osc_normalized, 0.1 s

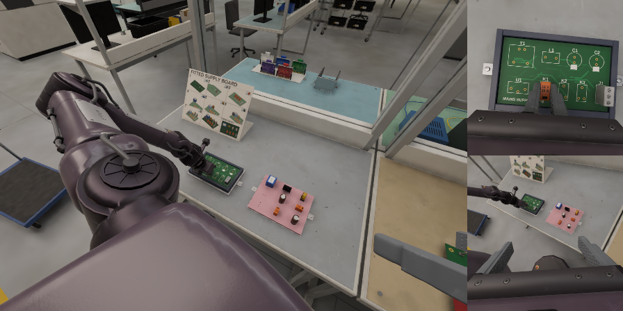R 302 -19 532, 21 64 -74, 83 -52 -22, 110. L 326 549 43, 38 16 -91, 38 -93 0, 15. Base. Camera 99 63 743, 40 53 -75, 79 -61 0

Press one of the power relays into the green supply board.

[0.000, 0.000, 0.000, 0.000, 0.000, 0.000, -1.00, 0.000, 0.000, 0.000, 0.000, 0.000, 0.000, 0.26, 0.000, 0.000, 0.000]
